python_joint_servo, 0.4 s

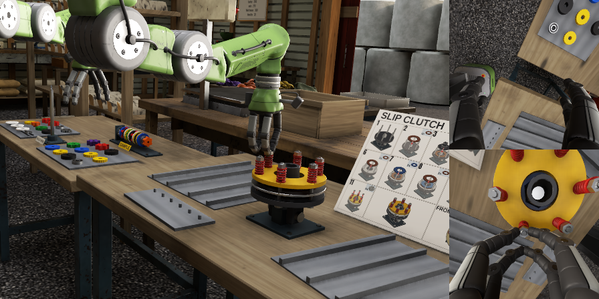R joints 6 8 61 34 134 128 -59, 579 -249 990, 0 -1 -100, -99 -12 0, 10, tips 18 -13 145, 18 13 146, -18 4 145, -18 -5 145. L joints 22 37 37 27 135 127 -62, 622 416 1036, 1 0 -100, 100 9 1, 126, tips 19 74 147, 18 -74 147, -18 -74 146, -18 74 147. Torso joints 820. Base. Camera -482 -799 1250, 83 52 -22, 54 -84 6
right.servo_j([0.102, 0.138, 1.061, 0.588, 2.335, 2.239, -1.024])
right.gripper.move(0.010)
right.move_thumb(0.018, -0.013, 0.145)
right.move_index(0.018, 0.013, 0.146)
right.move_middle(-0.018, 0.004, 0.145)
right.move_ring(-0.018, -0.005, 0.145)
left.servo_j([0.386, 0.650, 0.650, 0.477, 2.362, 2.209, -1.079])
left.gripper.move(0.126)
left.move_thumb(0.019, 0.074, 0.147)
left.move_index(0.018, -0.074, 0.147)
left.move_middle(-0.018, -0.074, 0.146)
left.move_ring(-0.018, 0.074, 0.147)
torso.move(0.820)
base.move(0.000, 0.000, 0.000)

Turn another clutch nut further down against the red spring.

right.servo_j([0.108, 0.253, 0.866, 0.702, 2.300, 2.295, -0.178])
right.gripper.move(0.000)
right.move_thumb(0.018, 0.017, 0.127)
right.move_index(0.018, -0.031, 0.114)
right.move_middle(-0.018, -0.035, 0.112)
right.move_ring(-0.018, 0.035, 0.112)
left.servo_j([0.386, 0.653, 0.647, 0.476, 2.363, 2.208, -1.079])
left.move_thumb(0.018, 0.073, 0.148)
left.move_index(0.018, -0.073, 0.147)
left.move_middle(-0.018, -0.075, 0.146)
left.move_ring(-0.018, 0.075, 0.146)
